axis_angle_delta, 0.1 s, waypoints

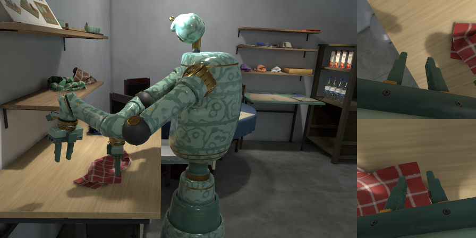R 369 158 865, 0 1 -100, -18 98 1, 36. L 544 298 975, 18 -1 -98, -62 -78 -11, 34. Base. Camera 153 1247 1397, -3 -97 -26, -100 2 5

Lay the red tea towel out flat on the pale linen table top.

right position: 0.0 0.0 -0.1; rotation: 0.37 -0.51 0.78 0.1
left position: 0.1 0.0 0.0
base: 0.0 0.0 0.0
